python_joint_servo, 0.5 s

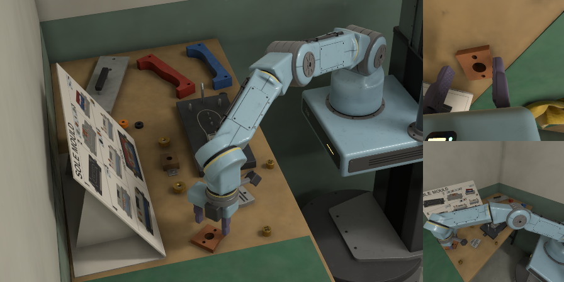R joints -38 62 15 41 -41 92 -20, 572 480 36, 1 0 -100, -66 75 0, 57. Torso joints 454. Base. Camera 808 1521 1106, -16 -77 -62, -97 24 -4
arm.servo_j([-0.671, 1.089, 0.263, 0.718, -0.723, 1.609, -0.357])
arm.gripper.move(0.057)
torso.move(0.454)
base.move(0.000, 0.000, 0.000)

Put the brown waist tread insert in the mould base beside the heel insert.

arm.servo_j([-0.662, 1.108, 0.266, 0.746, -0.707, 1.550, -0.325])
